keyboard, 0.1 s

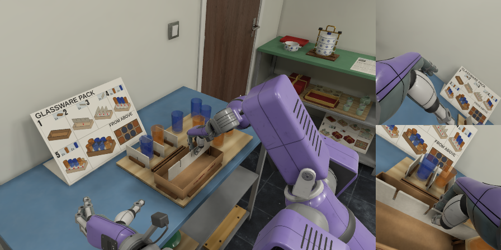R 47 708 861, -6 100 3, -74 -6 67, 0, tips 15 38 124, 24 51 126, 6 53 125, -10 43 56. L -149 497 416, -7 33 94, 100 5 6, 96, tips 15 12 123, 21 -106 124, 4 -106 125, -13 -107 122. Base. Camera 815, 2 56 83, 100 -3 0

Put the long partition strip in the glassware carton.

R> f3 s1
